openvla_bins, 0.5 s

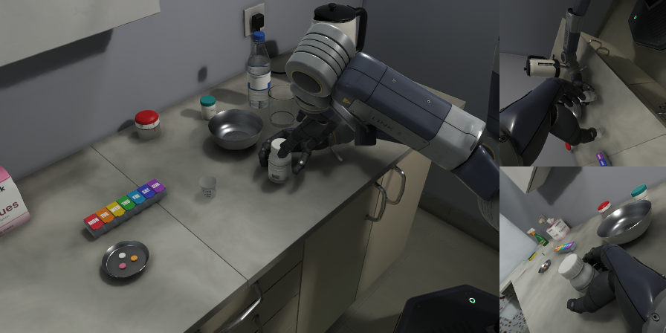R 68 -9 1041, -51 72 -47, -85 -33 41, 72, tips 15 3 124, 21 90 125, 4 90 125, -12 91 122, -28 92 108. L 82 -35 774, -44 56 70, -69 29 -67, 57, tips 15 -11 124, 21 -83 125, 4 -83 125, -12 -84 122, -27 -86 109. Camera 1475, -2 -76 -64

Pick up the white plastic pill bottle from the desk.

128 128 128 128 128 128 147 128 135 128 128 119 128 128 121 128 128 121 128 128 120 129 128 128 128 128 128 128 153 128 128 128 128 128 128 128 128 128 128 128 128 128 128 128
